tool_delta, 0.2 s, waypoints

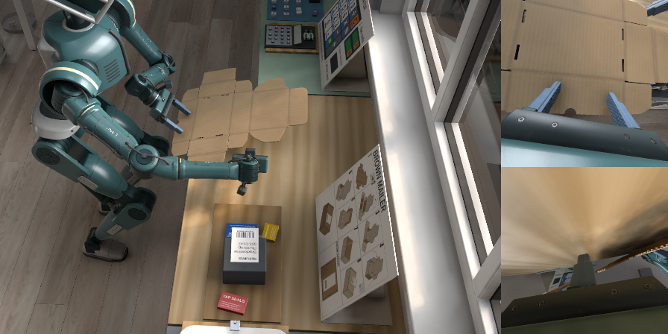R 28 1388 1249, 7 59 80, -100 1 8, 0. L -217 1413 1440, 73 67 -15, -20 1 -98, 85. Base. Camera 1417, 1 75 66, 100 -2 0

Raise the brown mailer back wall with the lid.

R491496529498487500500 L500500501500500500499 B500500500
